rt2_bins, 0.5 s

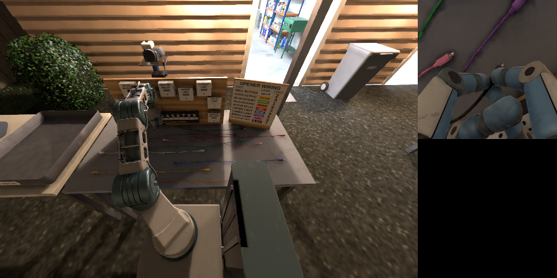R 291 -609 85, 1 1 -100, 13 -99 0, 2, tips 0 -9 157, 19 0 158, 0 12 156, 24 0 99. Base. Head -90 48. Camera -59 84 726, 0 -67 -74, -100 0 0

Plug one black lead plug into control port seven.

0 92 138 154 132 86 40 255 128 128 128 128 128 128 128 128 128 128 128 128 128 128 128 128 128
